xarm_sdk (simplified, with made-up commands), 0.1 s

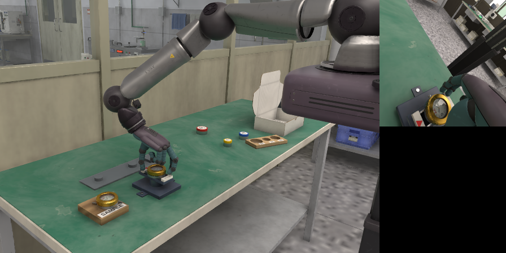R 522 118 867, 0 1 -100, -86 -51 0, 69, tips 15 5 124, 24 89 126, 6 89 125, -10 40 65, -21 39 60. Base. Camera -116 792 1303, 58 -75 -31, -78 -62 4
arm.set_servo_cartesian([522.2, 118.2, 867.4, -179.7, 0.2, -59.3])
arm.set_gripper_position(613)
arm.move_thumb(14.9, 4.6, 124.5)
arm.move_index(23.8, 89.0, 125.6)
arm.move_middle(6.4, 88.7, 125.0)
arm.move_ring(-10.1, 40.4, 65.0)
arm.move_little(-21.3, 39.1, 59.6)
base.move(0.0, 0.0, 0.0)

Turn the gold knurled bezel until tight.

arm.set_servo_cartesian([523.2, 118.1, 868.6, -180.1, -0.1, -25.8])
arm.set_gripper_position(612)
arm.move_thumb(15.3, 4.7, 124.5)
arm.move_index(23.8, 88.8, 125.6)
arm.move_middle(6.4, 88.8, 124.9)
arm.move_ring(-10.1, 40.4, 65.7)
arm.move_little(-20.8, 39.1, 59.7)
base.move(-0.1, 0.0, 0.0)
